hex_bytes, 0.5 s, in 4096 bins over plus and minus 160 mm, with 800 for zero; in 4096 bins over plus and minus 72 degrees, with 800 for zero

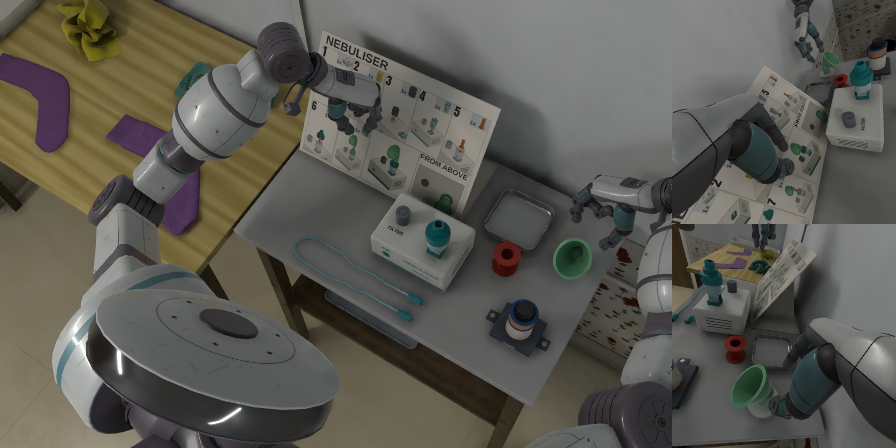R 382 1325 684, -24 96 -15, -60 -3 80, 35, tips 22 18 153, 22 92 154, 9 54 93. L -68 1214 879, 0 100 0, -99 0 -12, 5, tips 21 -40 153, 24 -76 155, 9 -54 93. Base. Camera 2220, -8 88 47, 100 9 0

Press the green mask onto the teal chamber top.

7C97E48D18068037F4BC77F78438008088038028027FB80C800800800800800800F59800800800800800800800800800800800800
